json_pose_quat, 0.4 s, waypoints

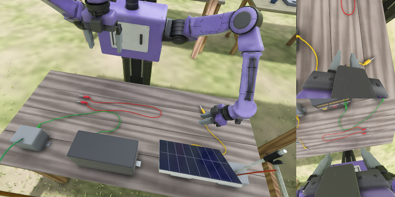R 357 -31 422, 0 0 -100, 0 -100 0, 94. L 385 438 83, -13 -53 -84, -97 24 0, 30. Base. Camera 823 177 772, -60 -4 -80, -16 99 6
{"right": {"position": [0.357, -0.031, 0.422], "rotation": [0.001, -1.000, 0.001, 0.000], "gripper": 0.094}, "left": {"position": [0.385, 0.438, 0.083], "rotation": [0.223, 0.592, -0.755, 0.174], "gripper": 0.030}, "base": [0.000, 0.000, 0.000]}

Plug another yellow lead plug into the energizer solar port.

{"left": {"position": [0.346, 0.467, 0.082], "rotation": [0.258, 0.393, -0.875, 0.116]}, "base": [0.000, 0.000, -0.001]}
